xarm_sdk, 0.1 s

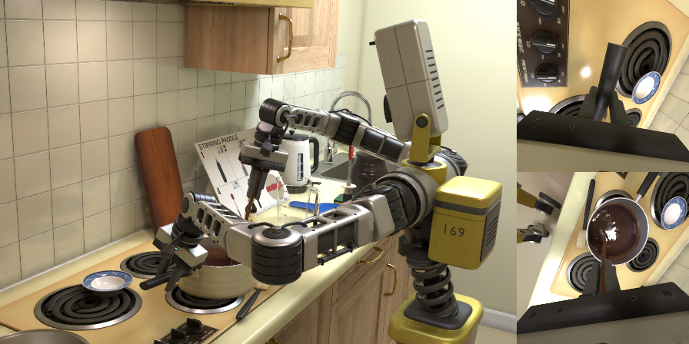R 418 126 244, 16 14 -98, 69 69 21, 9. L 464 401 93, 41 4 -91, 91 2 42, 23. Base. Camera -375 1341 673, 52 -81 -25, -83 -55 4
right.set_servo_cartesian([417.9, 125.8, 244.2, 167.9, 1.0, 134.9])
right.set_gripper_position(70)
left.set_servo_cartesian([464.5, 401.5, 93.3, 155.5, -1.8, 92.0])
left.set_gripper_position(177)
base.move(0.0, 0.0, 0.0)

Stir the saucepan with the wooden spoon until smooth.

right.set_servo_cartesian([462.1, 137.2, 236.2, 166.0, 4.2, 133.5])
right.set_gripper_position(0)
left.set_servo_cartesian([465.7, 402.2, 92.3, 155.4, -1.6, 92.2])
left.set_gripper_position(134)
base.move(-0.1, 0.0, 0.0)
